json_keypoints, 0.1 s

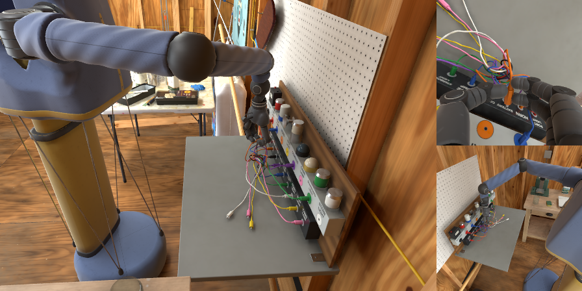R 775 96 170, 3 5 -100, -72 70 1, 5, tips 0 -14 157, 15 12 160, -15 15 160. Base. Camera 874 -969 837, -21 81 -54, 97 26 1
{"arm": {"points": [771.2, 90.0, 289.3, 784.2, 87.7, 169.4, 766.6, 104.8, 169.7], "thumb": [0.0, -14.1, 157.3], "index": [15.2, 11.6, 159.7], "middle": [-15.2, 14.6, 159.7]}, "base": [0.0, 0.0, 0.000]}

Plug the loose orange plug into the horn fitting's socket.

{"arm": {"points": [795.3, 102.6, 288.9, 806.8, 99.2, 169.1, 797.0, 116.6, 169.3], "thumb": [0.0, 3.7, 146.3], "index": [15.2, -4.2, 150.5], "middle": [-15.2, -2.1, 150.7]}}
